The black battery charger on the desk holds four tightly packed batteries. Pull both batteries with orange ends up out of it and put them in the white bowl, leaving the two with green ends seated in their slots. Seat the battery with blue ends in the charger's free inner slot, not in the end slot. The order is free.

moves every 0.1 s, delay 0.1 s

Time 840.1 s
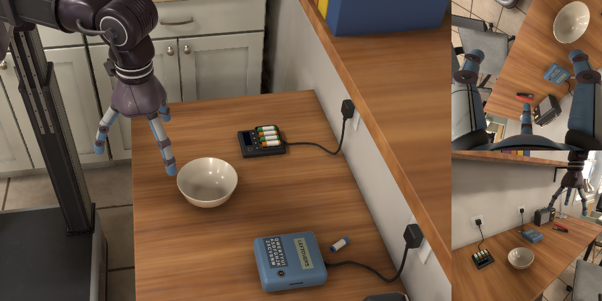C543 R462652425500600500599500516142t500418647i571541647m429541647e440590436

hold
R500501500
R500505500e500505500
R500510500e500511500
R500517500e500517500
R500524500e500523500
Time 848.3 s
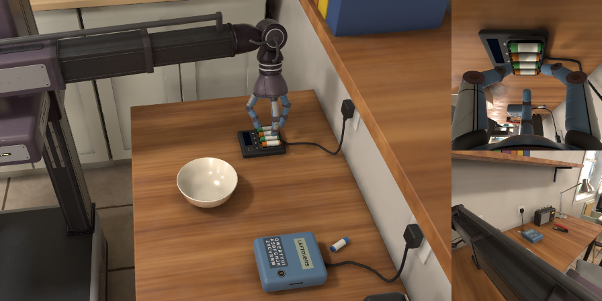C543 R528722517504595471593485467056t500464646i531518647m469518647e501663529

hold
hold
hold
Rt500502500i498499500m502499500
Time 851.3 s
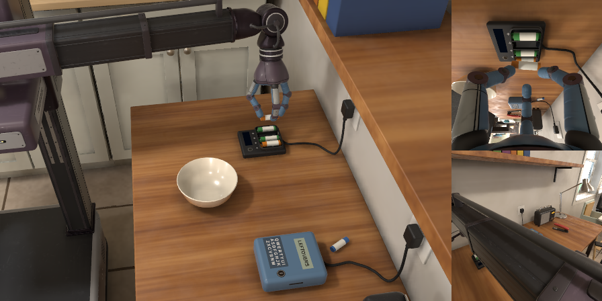C543 R528711517505595469593485468037t500470646i523517646m482510644e500652529

R481498479498484501500
R477498475498480499500
R474498473498478497500
R473497472498477495500
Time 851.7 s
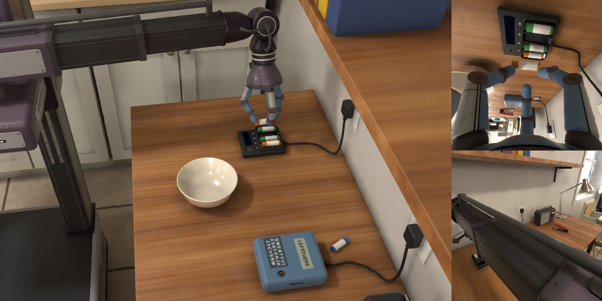C543 R523710511510595469598485484037t500470646i523517646m482510644e490652523

R473497473499478493500
R473497473501478492500
R473497473503478492500
R474498472505478492500
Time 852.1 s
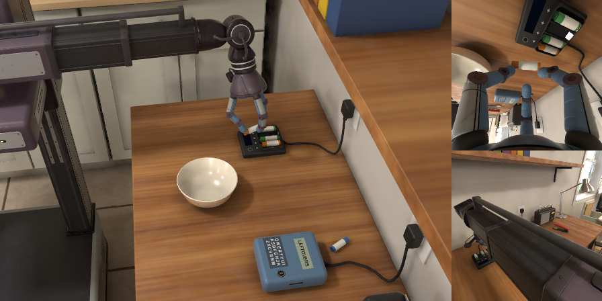C543 R515710502523593473597478508037t500470646i523517646m482510644e474652513

R475499472506478494500
R476501471508478498500
R477504471508478502500
R478506472508478507500
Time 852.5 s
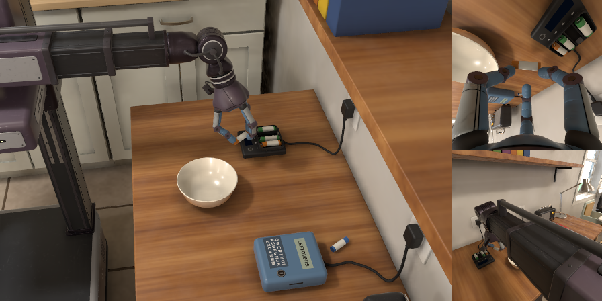C543 R508709495533593484592472526037t500470646i523517646m482510644e464652502

R479507472506479510500
R481507474503479513500
R482507475501480514500
R482506476499480515500
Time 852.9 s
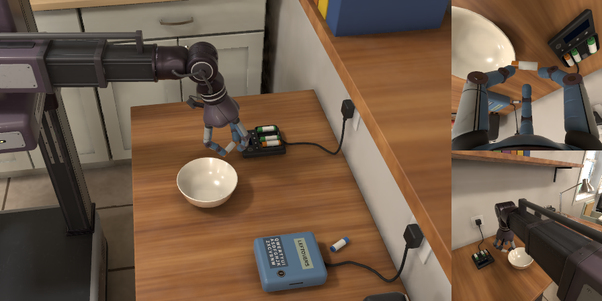C543 R501712486525597498586479547037t500470646i523517646m482510644e461652486

R481505476498480515500
R480504476498480515500
R479502476499480514500
R480501477499480511500
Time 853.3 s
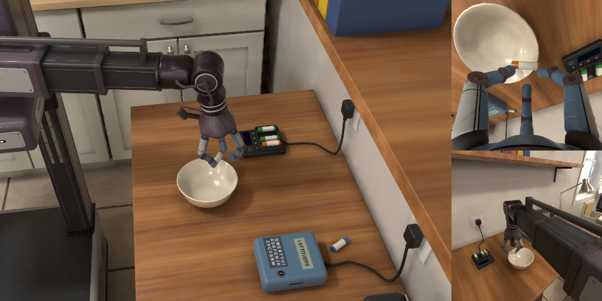C543 R495713478510600500576493565037t500470646i523517646m482510644e465652479

R481501479499482508500
R484500483499485505500
R487500487500489503500
hold
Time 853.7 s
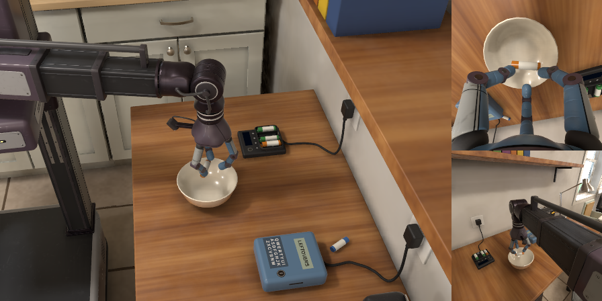C543 R490714472501600500564499577037t500470646i523517646m482510644e464652475

R496500496500497501500
hold
hold
hold
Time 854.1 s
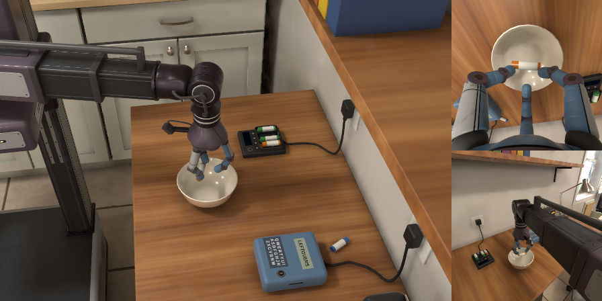C543 R488714470500600500559500581037t500470646i523517646m482510644e463652473

hold
R500502500
R500508500e500508500
R500517500e500517500
R500527500e500524500
R500535500e500529500
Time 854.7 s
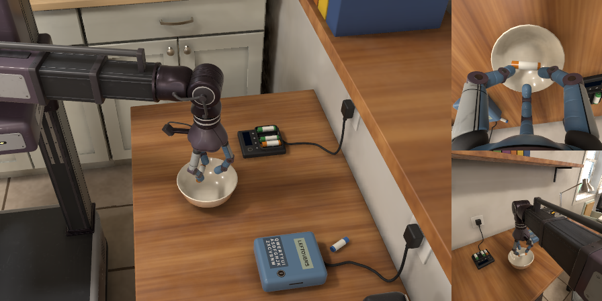C543 R488716470500600500559500580037t500470646i523517646m482510644e463656473

R500537500e500531500
R500538500e500532500
R500535500e500532500
R500528500e500528500
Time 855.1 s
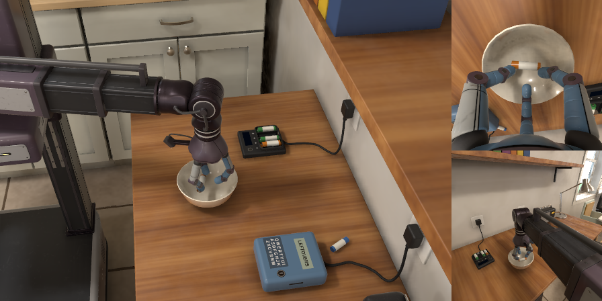C543 R488726470500600500559500580037t500470646i523517646m482510644e463666473

hold
hold
hold
hold
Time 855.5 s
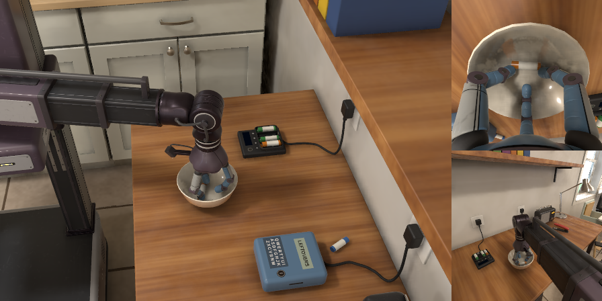C543 R488732470500600500559500580037t500470646i523517646m482510644e463670473

hold
Rt500503499i497495499m498501501
Rt500499500i502498500m493504502
Rt500496501i506500501m489507503
Ri507501501m489506502
Rt500496500m493504501
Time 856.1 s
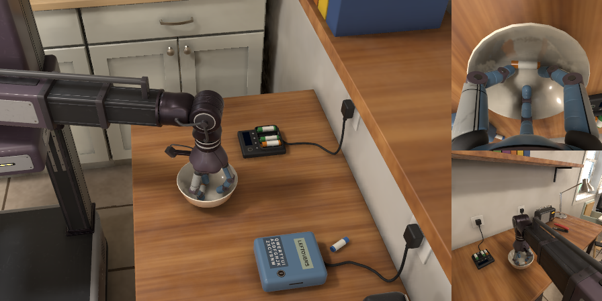C543 R488732470500600500559500580045t500468646i526516646m475515646e463670473

Rt500497500
R500500500
Rt500500501m497502500
Rt500501500
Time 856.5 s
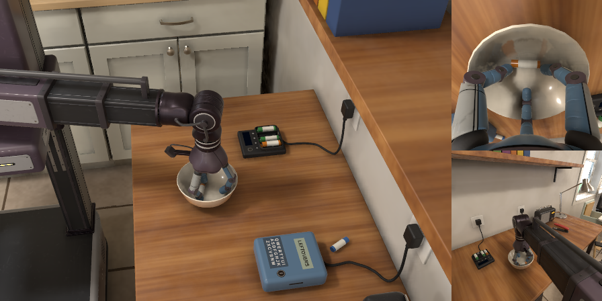C543 R488732470500600500559500580052t500465647i530517647m472516646e463670473

Rm496502501
hold
hold
hold
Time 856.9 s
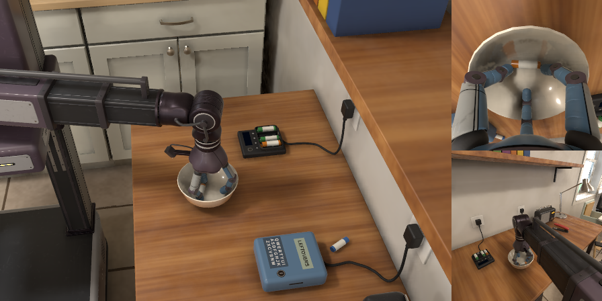C543 R488732470500600500559500580053t500466647i530517647m470517647e463670473

R500497500
R500490500e500490500
R500481500e500481500
R500471500e500474500
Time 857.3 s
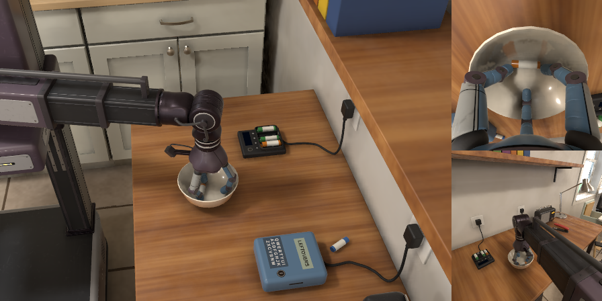C543 R488731470500600500559500580054t500466647i530517647m469518647e463670473

R500465500m501500500e500470500
R500464500m501499500e500469500
R500467500e500468500
R500474500e500474500
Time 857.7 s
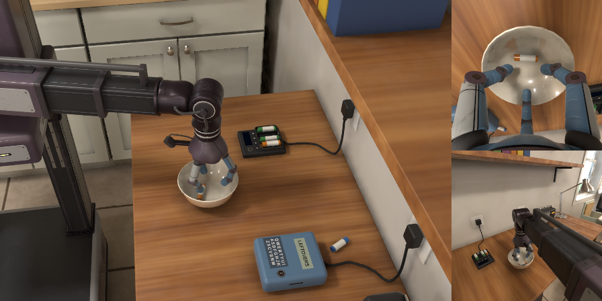C543 R488721470500600500559500580054t500466647i530517647m469518647e463659473

hold
hold
hold
hold
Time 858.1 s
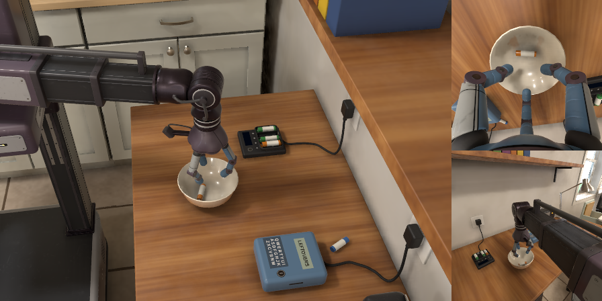C543 R488716470500600500559500580054t500466647i530517647m469517647e463655473

R508500495500502499500t500498500i502501500m499501500
R517500490500505498500t500496500i503502500m498502500
R530500483500509494500
R538499478499512490500
R543498474499513486500
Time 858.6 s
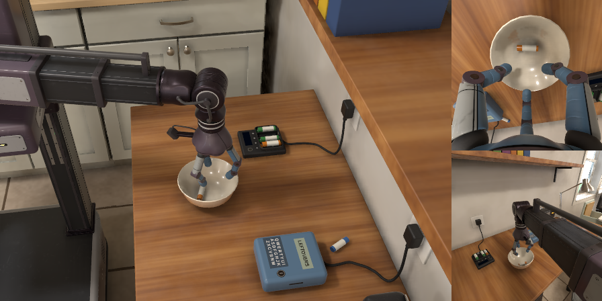C543 R494716468503600500564498577059t500462647i533519647m468519647e468655470

R544496473498514483500
R544493474498514480500
R544491474498514479500
R547489473497515480500
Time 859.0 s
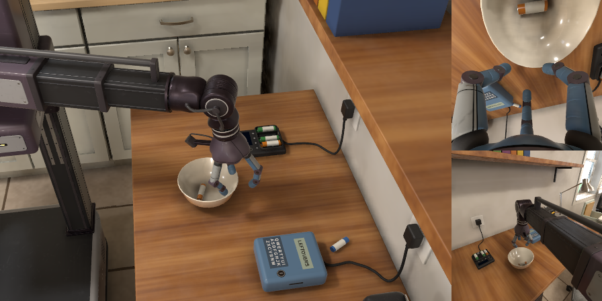C543 R506715461517598497572489568060t500462647i533519647m467519647e471655466

R551489472496516483500
R552493473496516490500
R550497475496515496500
R546501477498514502500
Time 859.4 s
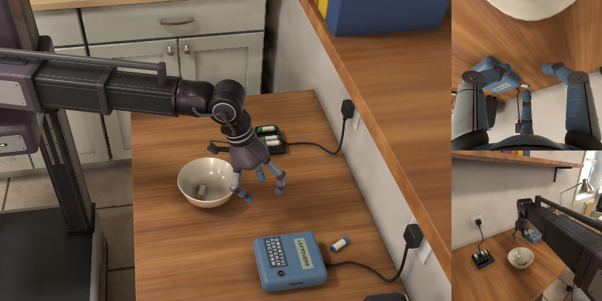C543 R523712451534593489580477555060t500462647i533519647m467519647e480655462

R543503479499513505500
R540504479500512507500
R539504480501511508500
R538505480503511509500
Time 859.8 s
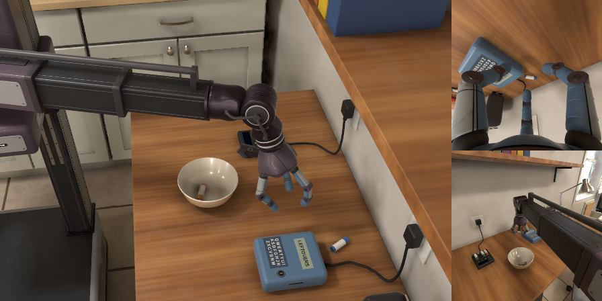C543 R537713445528595484588481544060t500462647i533519647m467519647e497655458

R538505480504511508500
R538504479504511508500
R539504479505511507500
R540503479505511507500
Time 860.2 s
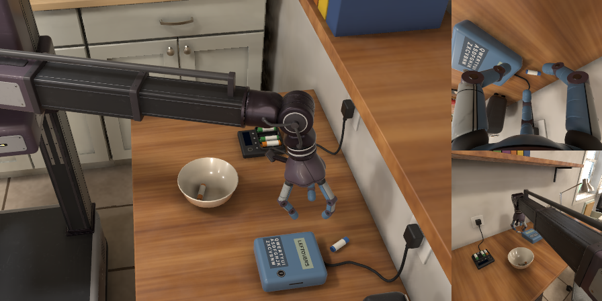C543 R547715440519597484593487534060t500462647i533519647m467519647e511655454

R541503478505511506500
R539502479504511504500
R536502480504510502500
R529501483503509501500
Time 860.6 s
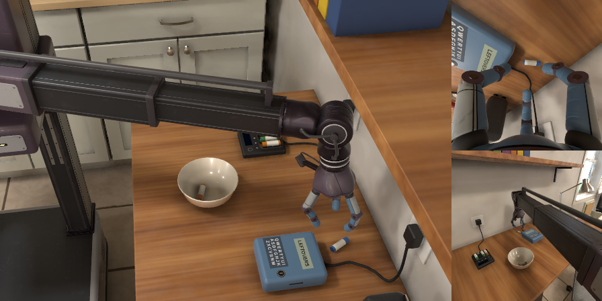C543 R561716433510599488598493521060t500462647i533519647m467519647e531655445

R522500487
R513500492501504500500
R507499496
hold
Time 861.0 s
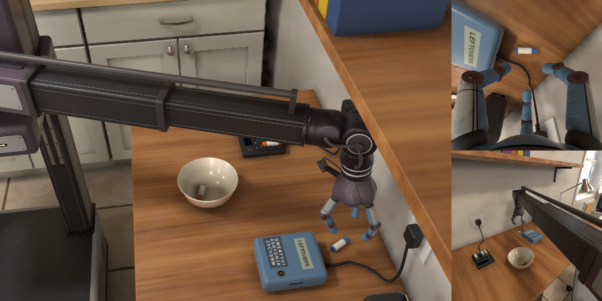C543 R567716429509599489599493514060t500462647i533519647m467519647e538655441

hold
hold
hold
R500501499502500502500
R499501498504501503500
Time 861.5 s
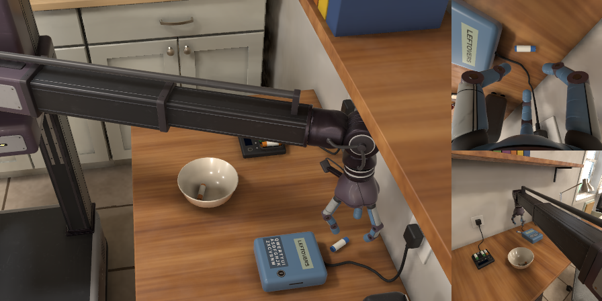C543 R568716429509599489599493513060t500462647i533519647m467519647e538655441

R499501497505501504500
R499501497504501503500
hold
hold
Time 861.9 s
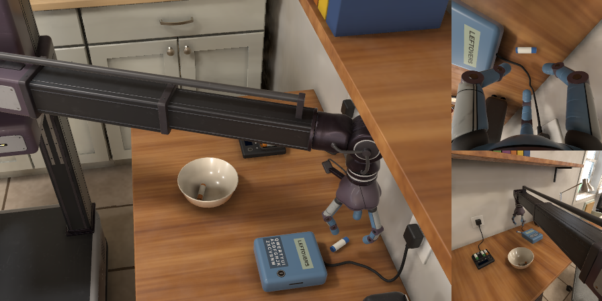C543 R567716428505600494599496512060t500462647i533519647m467519647e540655438

R500500499501500501500
hold
hold
hold
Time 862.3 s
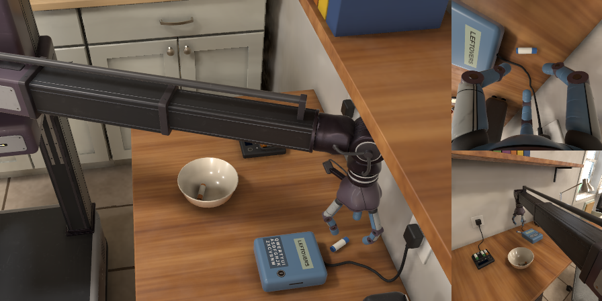C543 R567716428504600495599497512060t500462647i533519647m467519647e541655437

hold
R500504500e499505500
R500513500e499513500
R500523500e499522500
R500532500e499528500
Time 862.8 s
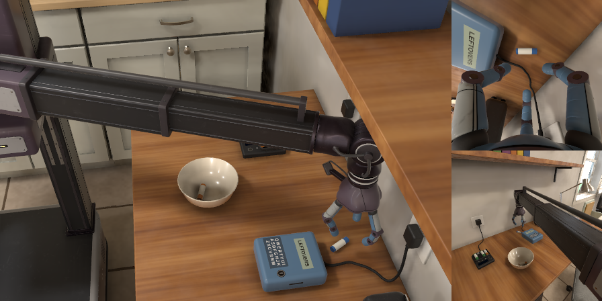C543 R567718428504600495599497512060t500462647i533519647m467519647e541656437

R500536500e500531499
R500536500e500532500
R500533500e499532500
R500526500e499526500
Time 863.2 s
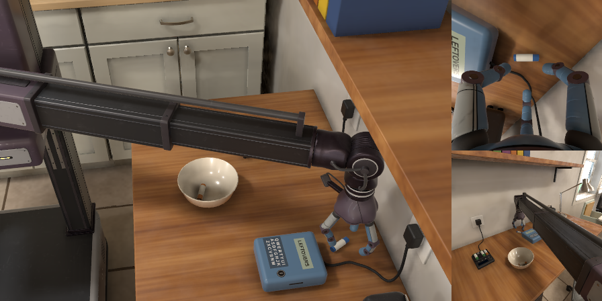C543 R567729428504600495599497512060t500462647i533519647m467519647e541667437

hold
R499506500
hold
hold
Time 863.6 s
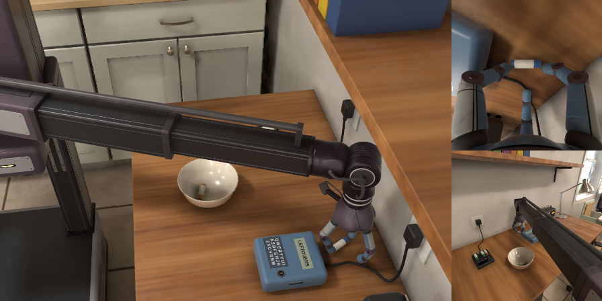C543 R567733428504600495599497512060t500462647i533519647m467519647e541671437

hold
Rt500502500i498498500m503498500
Rt500508500i495497500m505497500
Rt500510500
Rt500505500i495497500m505497500
Rt500504500i495497500m505497500
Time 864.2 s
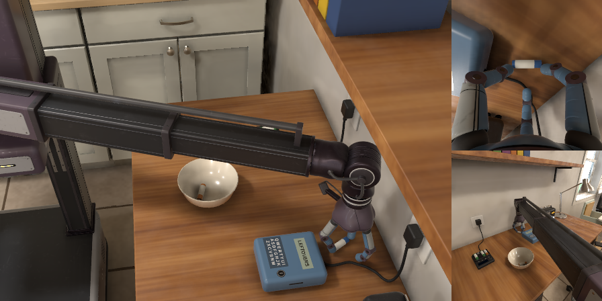C543 R567733428504600495599497512049t500469647i529517647m472517647e541671437

Rt500501499i498499499m502499499
Rt500505499i494496498m505497498
Rt500508498i491494497m509495497
Rm508495497
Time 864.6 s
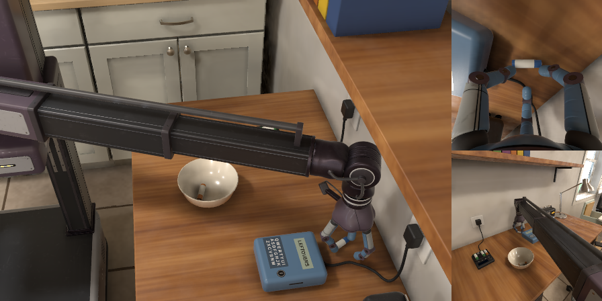C543 R567733428504600495599497512042t500471646i526517647m476514646e541671437

Ri492493497
hold
Rt500506498i495493497m499500500
Ri495493498m498501501
Rt500505498i496493498
hold
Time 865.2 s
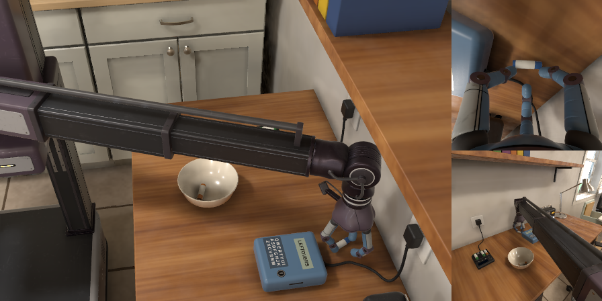C543 R567733428504600495599497512037t500472646i524518646m482510644e541671437

hold
R500498500t500506499i494493498m501500500
R500492499t500507498i494492497m501499499e499492500
R500483499i493492497m502499499e499483500
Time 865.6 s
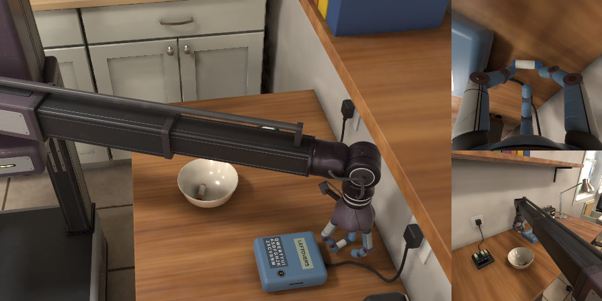C543 R567733428504600495599497512037t500472647i524518647m482511644e541671437

R500473499t500506498i495493498m500499500e499476500
R500466500i496494498m499501501e499471501
R500464500t500505498m498501501e499469501
R500467500t500504499i497494499m498502501e499468501
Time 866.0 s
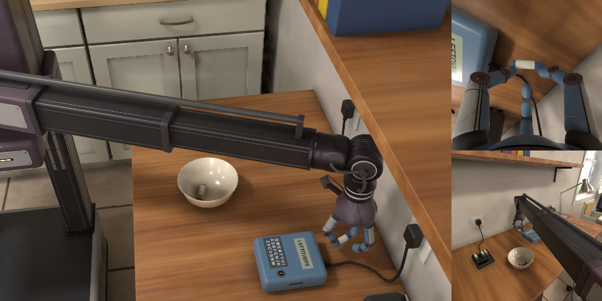C543 R567726428504600495599497512037t500472647i524518647m482510644e541663437

R500475500m498501501e499475500
hold
R500494500i497495498
Rt500503499i498496499m498501500
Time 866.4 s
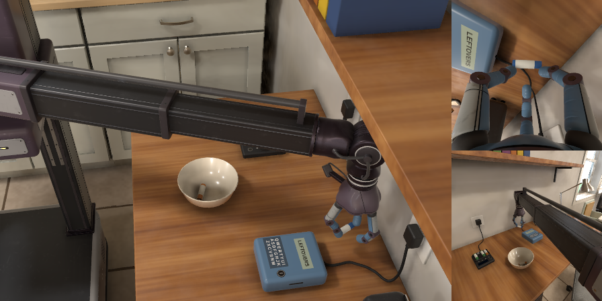C543 R567718428504600495599497512039t500471647i525518647m480511645e541657437

Ri499496499
Rm498501500
Rt500504499i497496499m499500500
Rm501500500
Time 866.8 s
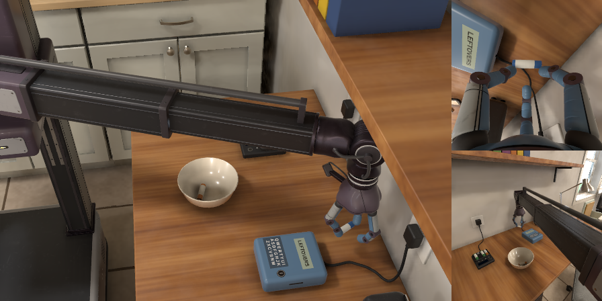C543 R567718428504600495599497512040t500471647i526517647m478512645e541657437

R499499502500498500500t500505498i496495498
R498499506500495500500i495494498m502499499
R496499513499491500500t500505498m502499499
R495499519498486500500i494494497
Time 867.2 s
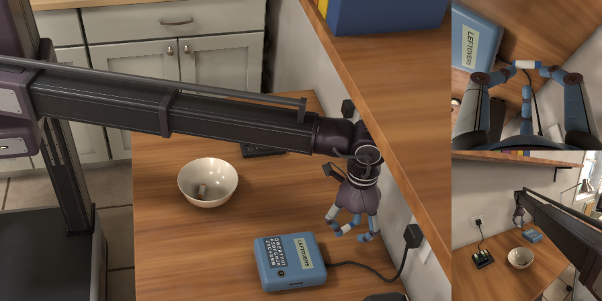C543 R567718429504600495599497514039t500472647i526518647m479512645e540656438

R493499525497481499500t500507498i493493497m503498499
R492499530496478498500
R491499532495476498500i493492497
R490498533494475497500i494492497
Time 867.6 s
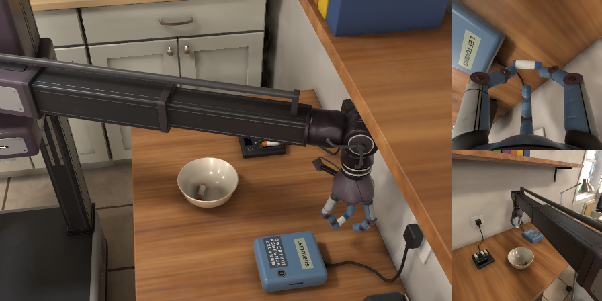C543 R565718436506600492594497533037t500472647i525518646m482510644e536656447

R489498534493475497500t500506498i495493497m499500500
R488498534493476496500t500505498i496493498m498501501
R488497534493476495500i496494498
R488496534493476495500
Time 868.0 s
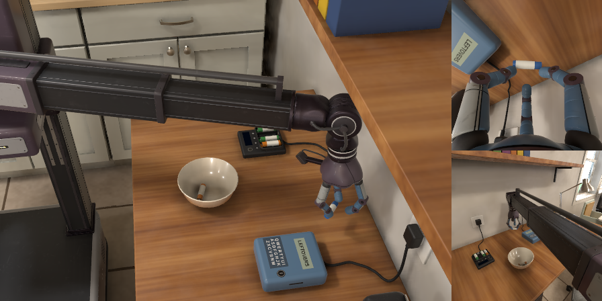C543 R562717446512598488582497557037t500472647i525518646m481511644e528657459

R488495533492476494500i495493498m501500500
R487495533493476494500t500506498
R486495533494476493500i494492497m502499499
R486495532495476492500
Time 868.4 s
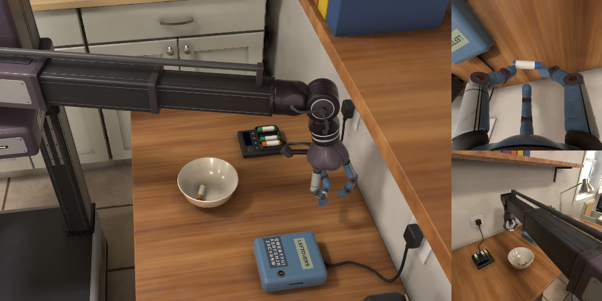C543 R558716456522596485565497576037t500472646i525518646m482511645e518656469

R485494532496476492500i494493498
R485494531498475492500
R485495530500475492500
R486495529502475493500
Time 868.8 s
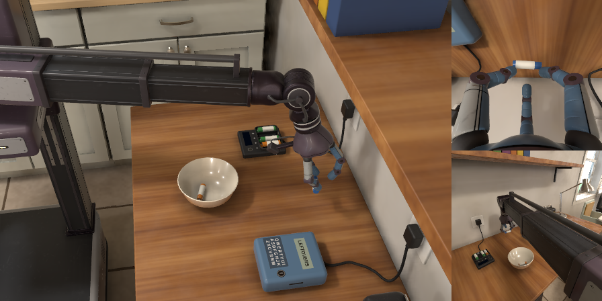C543 R554714466533594488543496590036t500472646i524518646m483510644e507657475

R486496529504475495500i495493498m499501501
R487497528505475496500t500505499i496493498
R487498528506475498500m498501501
R488499527506475499500
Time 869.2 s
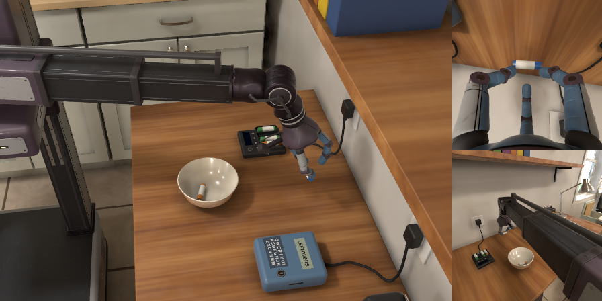C543 R550713475540592502517491598037t500472647i524518647m482511645e500657476

R488499527507475501500t500504499i498495499m497501501
R488500526507475502500t500503499
R488500526506475503500i499496499m497502501
R489500527506475504500t500502499i499496499
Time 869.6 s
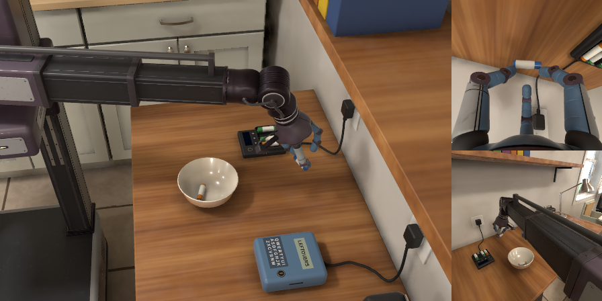C543 R546713484536591518491484598039t500472647i525518647m479512645e499657474

R489500527505475504500m498501500
R489499528504474505500t500503499i497496499m500500499
R489499528503474504500t500504499
R489499529503474504500t500506498i495495498m503498499
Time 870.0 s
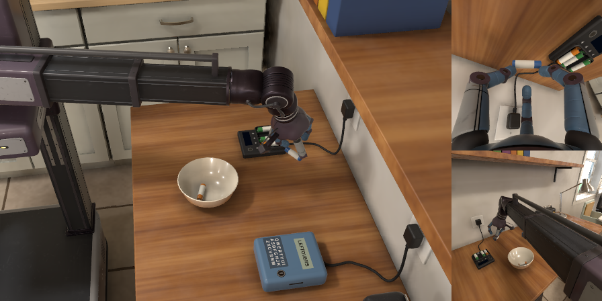C543 R542713493526592531466479592041t500471647i526517647m478513645e502656476

R489500530502474504500i494494497m503498499
R488500530502474503500t500507498i493493497m504498499
R488500530501474502500i492493497m503498499
R487500530500474502500
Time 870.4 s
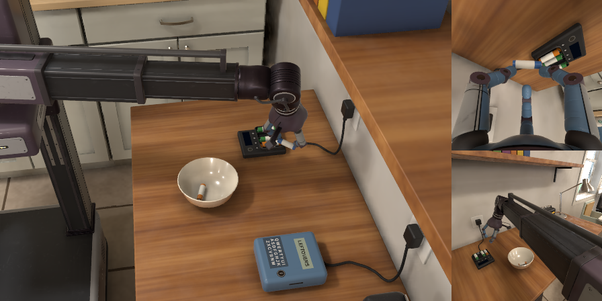C543 R538713502513592538443475578038t500472647i525518646m481511644e506657480

R487500531500474501500i494493498m501500500
R486500531500474500500t500505498i496493498m499501501
R486500531500474499500t500504499i498494499m497502502
R486500531500475498500t500503499m496502501
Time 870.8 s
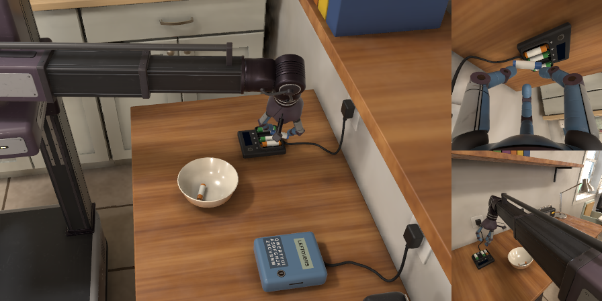C543 R534713511501592540424475560037t500472647i524518646m482511644e508657488

R486500530500476497500i499495499
R487500527500478496500t500503499
R488500523501481496500
R491500517501486497500i497496498
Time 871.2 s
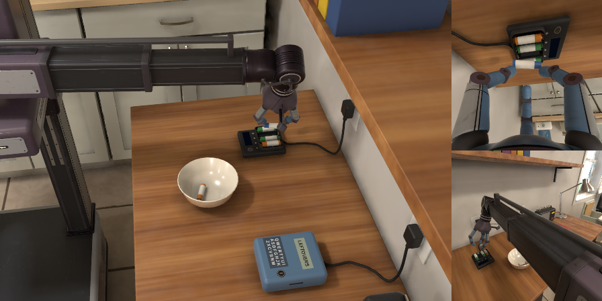C543 R529713520494592539411478539040t500471647i525517647m479512645e507657496

R494500511501490498500t500504498i496495498m501499500
Rt500505498i495495498m502499499
R498499503500497499500t500507498i494494498m504498499
Ri493493497m504498499
